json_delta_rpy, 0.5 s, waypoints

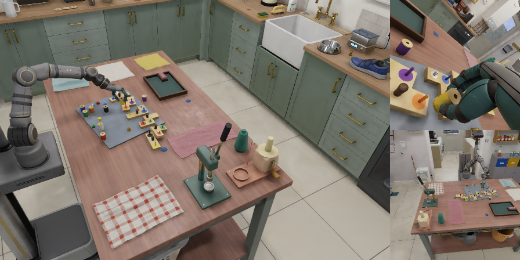R 567 137 99, 17 -11 -98, 84 -50 20, 21, tips 14 22 104, 20 56 105, 5 56 105. Base. Camera 222 -1270 1084, 39 65 -65, 87 -48 4

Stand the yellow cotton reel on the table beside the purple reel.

{"arm": {"position": {"x": 132.2, "y": 13.8, "z": -12.7}, "rotation": {"roll": 0.4, "pitch": -0.1, "yaw": 15.7}, "grip": 0.08, "thumb": {"thumb_x": 0.4, "thumb_y": 9.0, "thumb_z": -2.5}, "index": {"index_x": -0.5, "index_y": -3.0, "index_z": -0.8}, "middle": {"middle_x": 0.0, "middle_y": -5.3, "middle_z": -1.8}}, "base": {"forward": 0.1, "left": 0.0, "turn_left": 0.0}}
